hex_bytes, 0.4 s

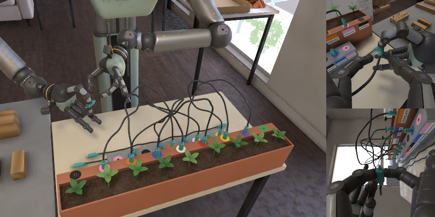R -196 547 647, 92 -3 -40, 0 100 -6, 7, tips 0 -14 128, 23 87 141, 0 11 129, -23 83 143. L -183 526 698, -34 44 -83, -92 4 40, 27, tips 0 24 145, 23 -102 129, 0 -21 146, -23 -102 129. Base. Camera 711, 4 64 77, 100 -7 0

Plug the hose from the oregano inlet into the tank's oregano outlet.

800800800800800800FFF8008008008008008008008008008008008008037F88E474E7DB85BC98800800800800800800800800800800800800800800800
